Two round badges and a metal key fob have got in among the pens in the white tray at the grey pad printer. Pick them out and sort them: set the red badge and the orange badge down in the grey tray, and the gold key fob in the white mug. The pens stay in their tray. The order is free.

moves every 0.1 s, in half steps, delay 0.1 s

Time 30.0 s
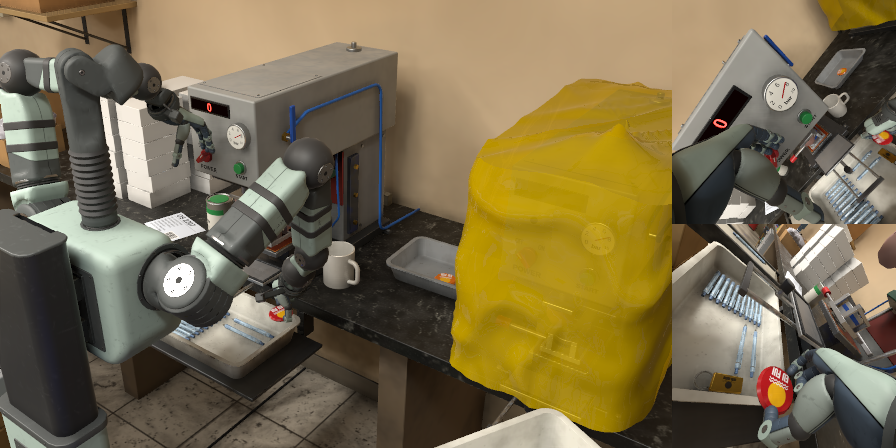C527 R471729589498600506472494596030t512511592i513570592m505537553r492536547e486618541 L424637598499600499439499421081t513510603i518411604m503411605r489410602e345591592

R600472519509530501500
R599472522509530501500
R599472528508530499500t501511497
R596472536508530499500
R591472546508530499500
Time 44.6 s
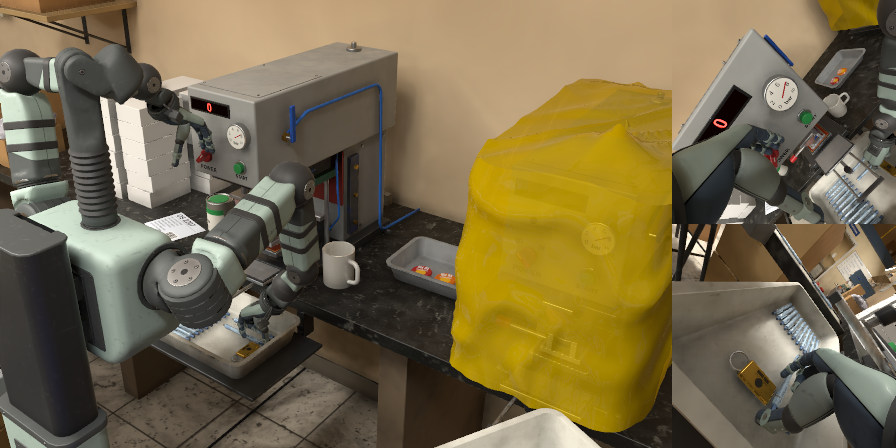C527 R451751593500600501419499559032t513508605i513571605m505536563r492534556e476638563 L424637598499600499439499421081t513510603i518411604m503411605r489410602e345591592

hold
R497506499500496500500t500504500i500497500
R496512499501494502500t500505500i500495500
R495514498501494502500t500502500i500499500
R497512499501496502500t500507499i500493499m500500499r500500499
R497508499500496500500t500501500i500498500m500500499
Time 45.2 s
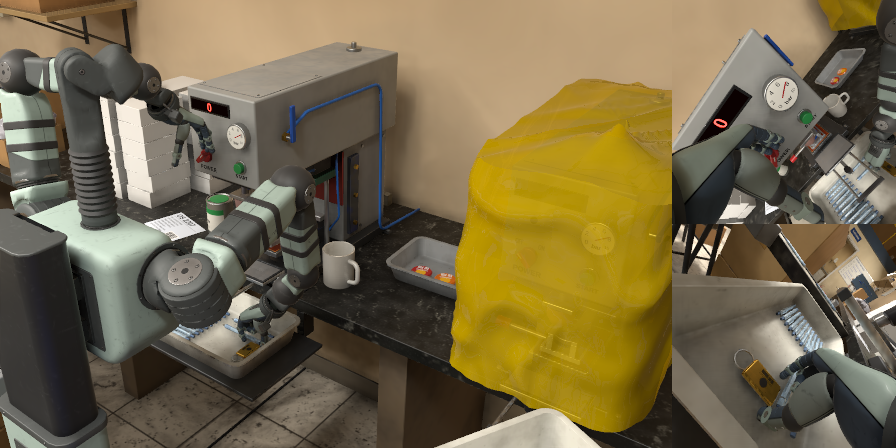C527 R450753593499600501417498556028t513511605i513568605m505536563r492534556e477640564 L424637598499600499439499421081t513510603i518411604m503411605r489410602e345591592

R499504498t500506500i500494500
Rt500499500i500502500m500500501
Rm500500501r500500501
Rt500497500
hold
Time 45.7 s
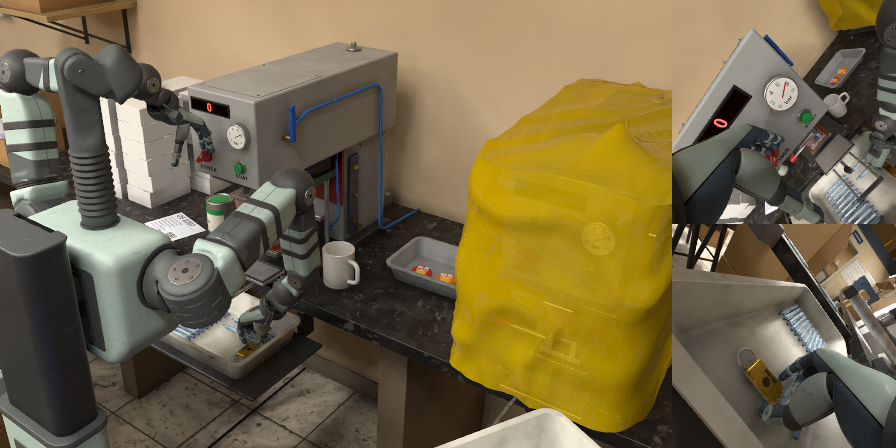C527 R450754593499600501416499555023t513515604i513565605m505536563r492534555e477642564 L424637598499600499439499421081t513510603i518411604m503411605r489410602e345591592

Rt500501500i500498500
Rt500505500i500495500
R499498498
Ri500496500
Rt500504500i500496500
Ri500496500
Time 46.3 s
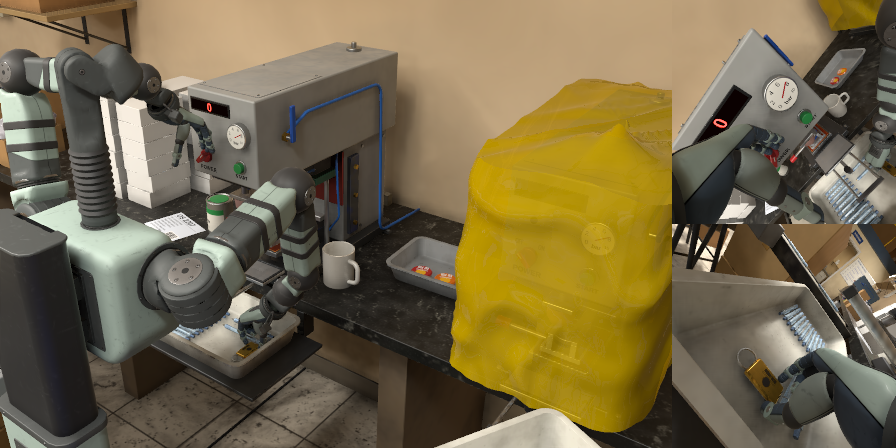C527 R450754593499600501416499555018t513518604i513561605m505536563r492534556e477641564 L424637598499600499439499421081t513510603i518411604m503411605r489410602e345591592

Rt500504500i500496500
Rt500502500i500498500m500500499r500500499
Rt500506499i501494499m500500498r500500498
Rt500510497i501490497m500500497r500500497
Rm500500497
Rt501512497i501489497m500500497r500500498
Rm500500497r500500498
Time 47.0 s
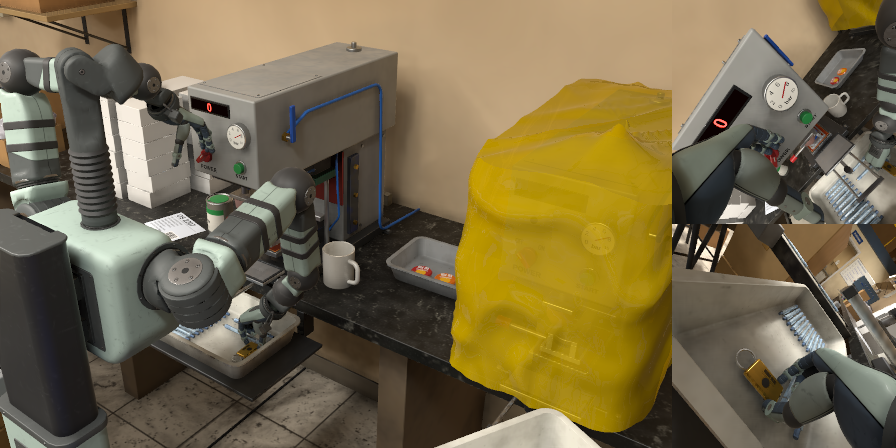C527 R450754593499600501416498555014t513520604i513558605m505536560r492534553e477641564 L424637598499600499439499421081t513510603i518411604m503411605r489410602e345591592

Rr500500498
Rm500500497r500500498
hold
Rm500500498r500500498
R499494498
R499490498m500501498r500501498
R499484498
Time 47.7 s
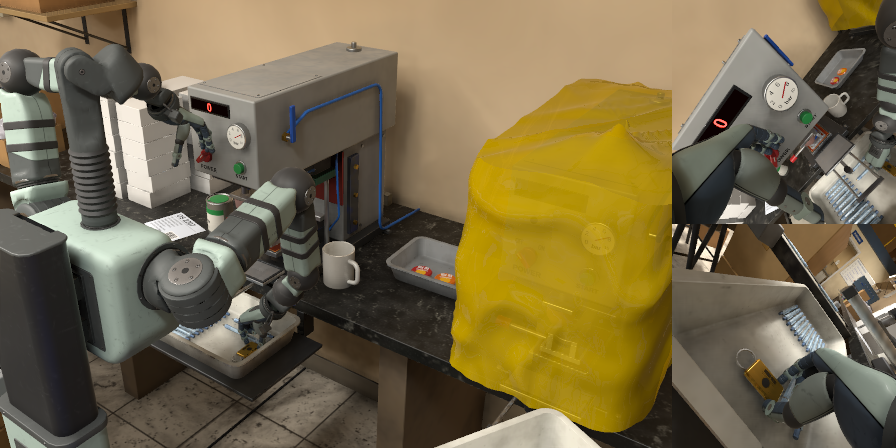C527 R450754593499600501416499555014t513520604i513558605m506537555r492534549e477641564 L424637598499600499439499421081t513510603i518411604m503411605r489410602e345591592

R500474494
R500464487r500501499
R502452482
R505444479
R513438483502502499500
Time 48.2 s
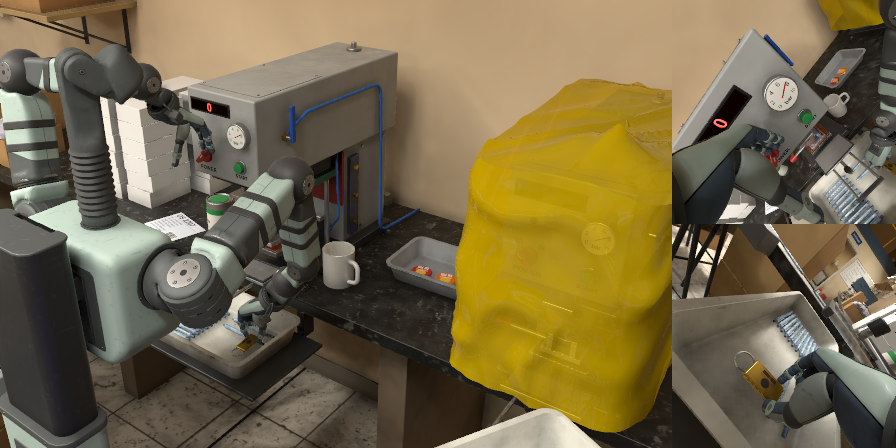C527 R450748591499600501416498555014t513520604i513558605m506538553r492536548e476633561 L424637598499600499439499421081t513510603i518411604m503411605r489410602e345591592

R524436489506506498500
R544432499511512494500
R561428510513518489500
R570426517516520486500
R570426524518520485500
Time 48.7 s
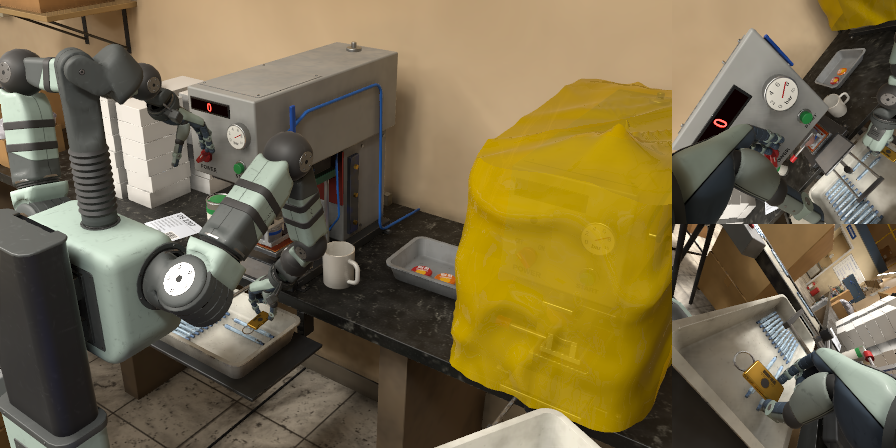C527 R460728590504600508421498562014t513520604i513558605m506538553r492536547e476617551 L424637598499600499439499421081t513510603i518411604m503411605r489410602e345591592

R567428533516522486500
R564430543515524484500
R561432550515524482500
R558432554514524480500
R556432556512524481500
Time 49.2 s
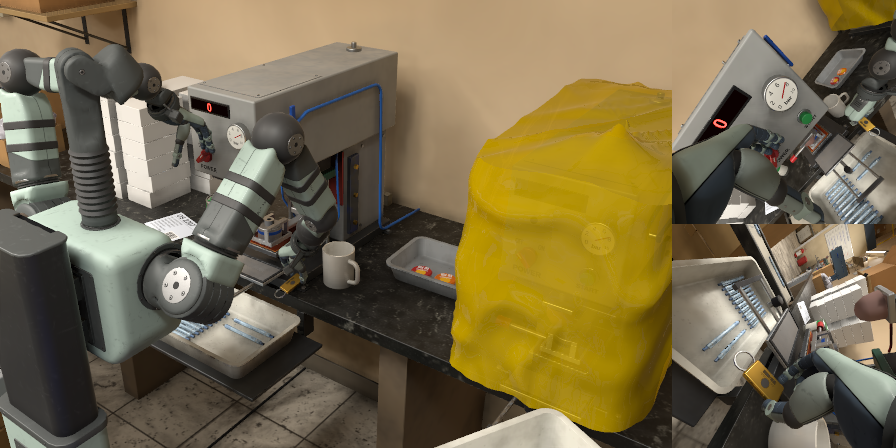C527 R479710600521596520435498576014t513520604i513558605m506538553r492536547e471606541 L424637598499600499439499421081t513510603i518411604m503411605r489410602e345591592

R555432557512524481500
R555438559512522479500
R557444563511522477500
R557460564512522479500
R554474561510520480500
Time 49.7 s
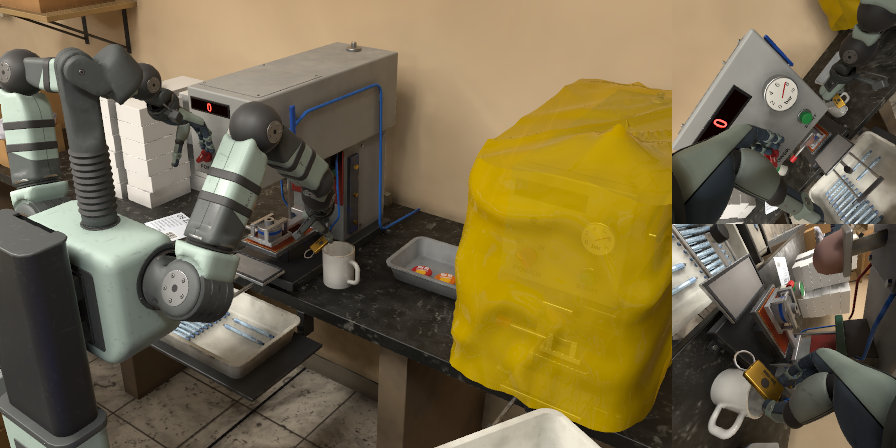C527 R495693616543587523453500588014t513520604i513558605m506538553r492536547e462602542 L424637598499600499439499421081t513510603i518411604m503411605r489410602e345591592

R542490546507516483500
R529496532506510487500
R514498516
R506498504501502497500
R502498499
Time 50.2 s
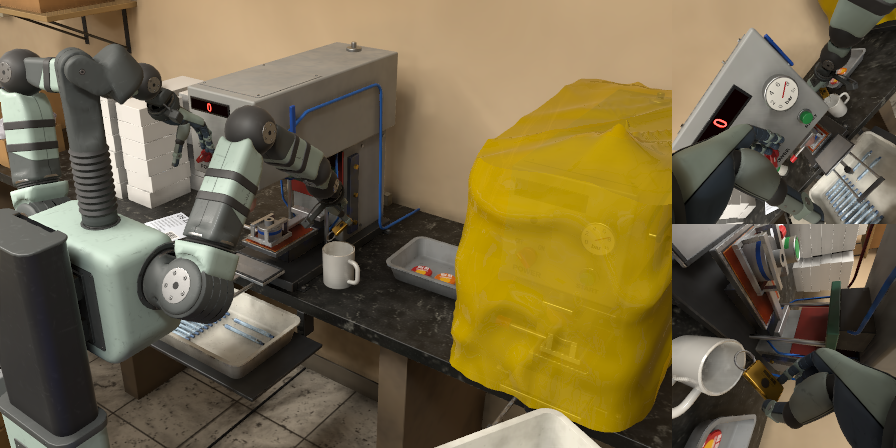C527 R506689628557580522464500593014t513520604i513558605m506538553r492536547e460606549 L424637599499600499439499421081t513510603i518411604m503411605r489410602e345591592

hold
hold
R504506501502500499500t501510498i501491498
R508516504t501508499i501493499
R508526504502500499500t501506499i501494499
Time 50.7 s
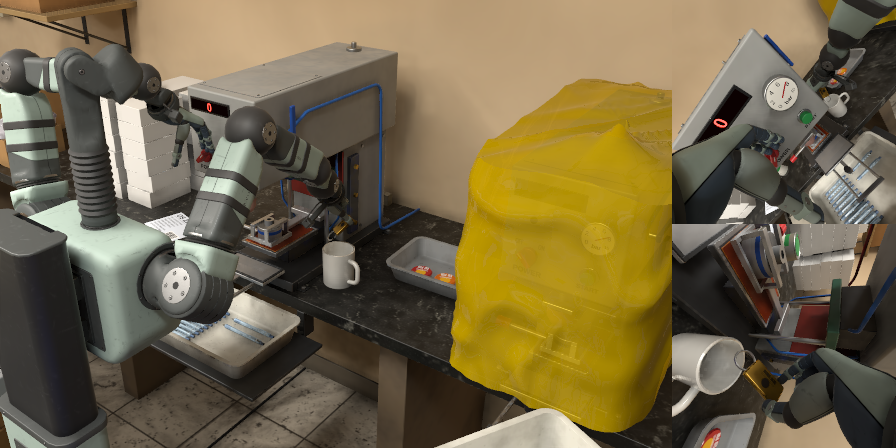C527 R507690629557579522465500594015t513520604i513558605m506538553r492536547e460607549 L424637598499600499439499421081t513510603i518411604m503411605r489410602e345591592

R504534501t501505499i501495499m500500501r500500501
R497540497499500504500m500500502
R490542495496500512500t500504499i500496499m500500503r500499502
R487538494493500522500r500499502
R487532492491500527500t500504500i500496500m500499502r500499502
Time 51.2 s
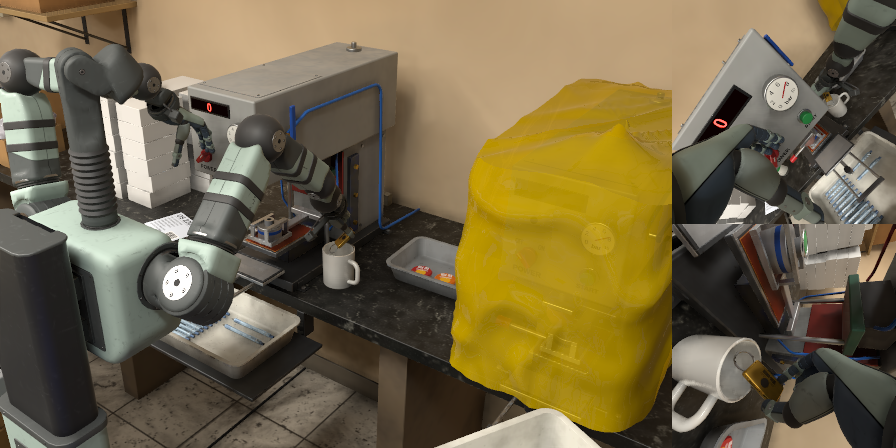C527 R507699629554581521465499594015t513520604i513559605m506537555r492536548e464612553 L424637598499600499439499421081t513510603i518411604m503411605r489410602e345591592

R487528492491500527500t500503500m500499502
R487526494490500525500i501496500r500500502
R490524497492500520500
R495522498495500515500m500500501
R497516497495500510500i500497499
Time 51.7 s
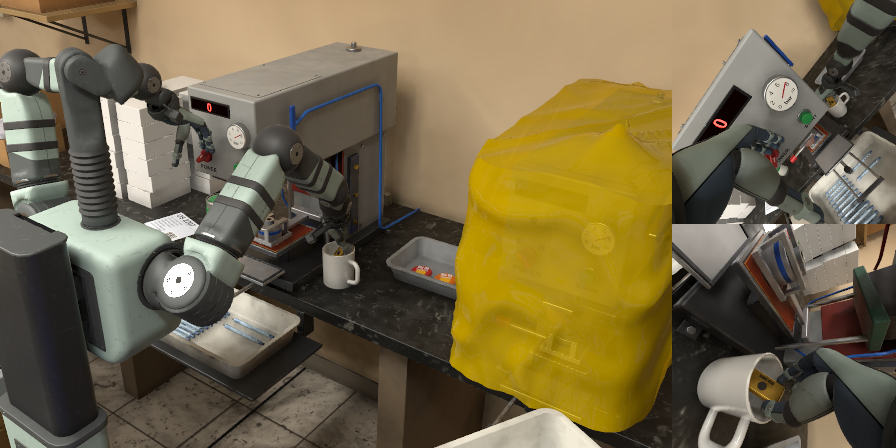C527 R503708628534593513465500594015t513519605i513559606m506536558r492535551e472617553 L424637598499600499439499421081t513510603i518411604m503411605r489410602e345591592

R497512497498500507500
R497506499499500504500
hold
hold
hold
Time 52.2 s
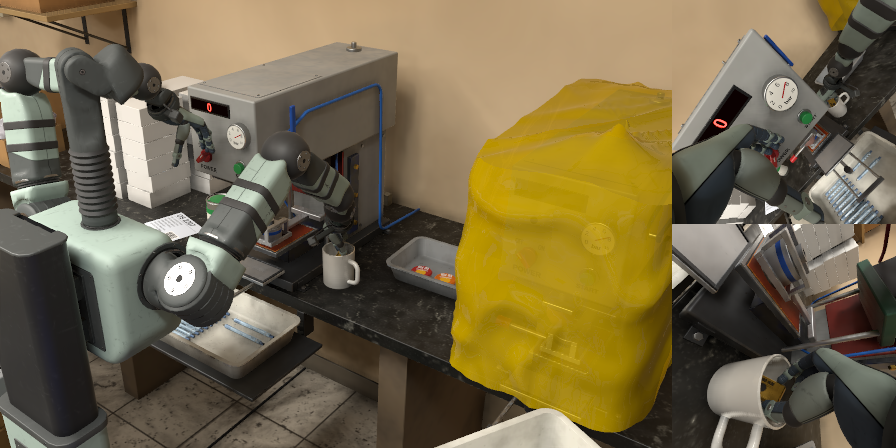C527 R503711628529595511465499594015t513519605i513559605m506536558r492535552e474619553 L424637598499600499439499421081t513510603i518411604m503411605r489410602e345591592

R499496498t500502500i500499500
R499494498t499500500i500499500
R499490498t500499500i500501500
R499486496
R497478497t500498500i500503500m500500501r500500501
R497472499t500495500i500506500m500500502r500499502
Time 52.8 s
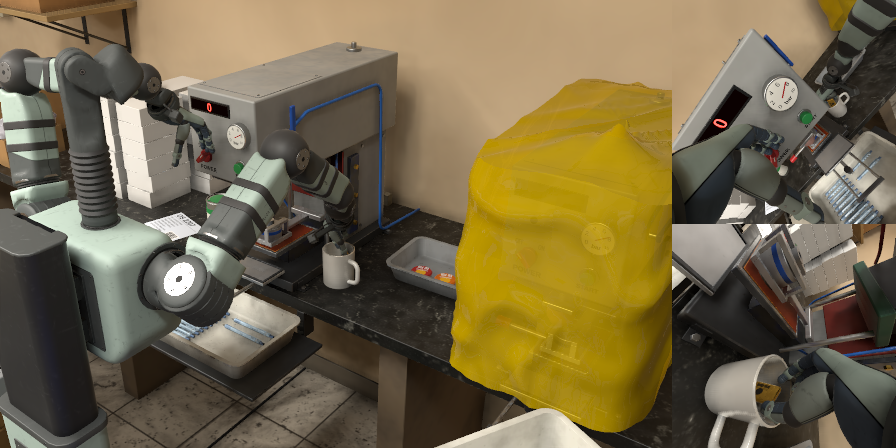C527 R503709627529595511465499594017t513518605i513560605m506536558r492535552e474618553 L424637598499600499439499421081t513510603i518411604m503411605r489410602e345591592

R499464498t500492500i500509500m500500503r500499503
R499456496t500489500i500510500
R492446484499500503500t500489500i500511500m500500502
R481442466496500508500t500488500i500511500r500500501
R471450443494500513500t500489500i500511500
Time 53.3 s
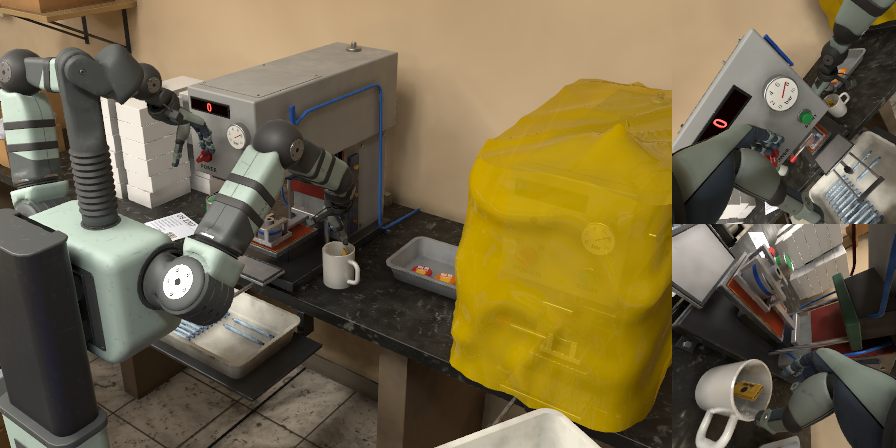C527 R502698625527596511465499594037t512506605i512574606m506536562r492534555e472612549 L424637599499600499439499421081t513510603i518411604m503411605r489410602e345591592

R465462426493498517500t500492500
R465474426492498520500
R469480437493500517500
R477486453494500513500
R484490467496500508500
